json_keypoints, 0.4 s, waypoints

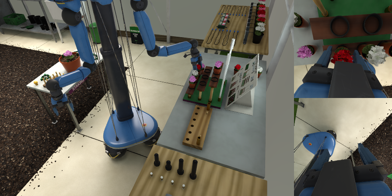R 266 -450 165, 0 0 -100, 0 -100 0, 94. L 217 632 139, 26 15 -96, 50 -87 0, 68. Base. Camera 1402 -206 1097, -72 22 -66, 36 93 -8
{"right": {"points": [265.8, -450.4, 285.4, 265.8, -393.5, 165.3, 265.8, -507.5, 165.4]}, "left": {"points": [186.1, 614.4, 253.2, 239.1, 593.8, 138.7, 195.0, 670.1, 138.5]}, "base": [0.0, 0.0, 0.000]}

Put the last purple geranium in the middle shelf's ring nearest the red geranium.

{"right": {"points": [265.9, -450.5, 285.1, 265.9, -393.5, 165.1, 265.9, -507.5, 165.1]}, "left": {"points": [172.2, 625.5, 319.5, 228.7, 607.1, 205.8, 181.2, 684.1, 205.8]}, "base": [-0.1, -0.1, 0.000]}
